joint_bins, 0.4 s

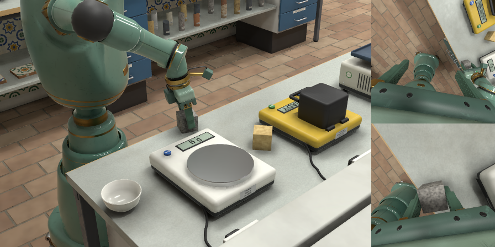R joints -52 121 32 126 92 -56 54, 401 -291 30, 15 8 -98, 44 -90 -1, 50. L joints 129 1 -95 66 163 -123 108, 475 -25 343, 0 0 -100, 0 -100 0, 110. Torso joints 331. Camera 569 -1511 745, -12 85 -51, 99 12 -3

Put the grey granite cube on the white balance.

137 127 127 131 137 123 127 93 128 128 128 129 128 128 128 255 128
